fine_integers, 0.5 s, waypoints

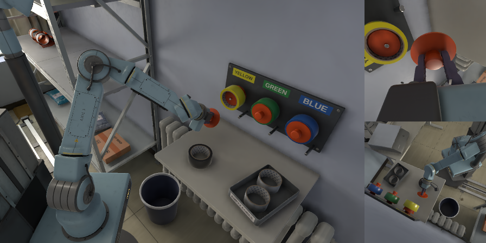R 534 352 155, 59 57 -57, -42 -39 -82, 29. Base. Camera 419 -417 746, -1 77 -63, 100 2 1
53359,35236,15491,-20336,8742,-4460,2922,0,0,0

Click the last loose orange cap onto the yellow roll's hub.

56463,36151,20468,-16109,7024,-5851,0,17,-9,4
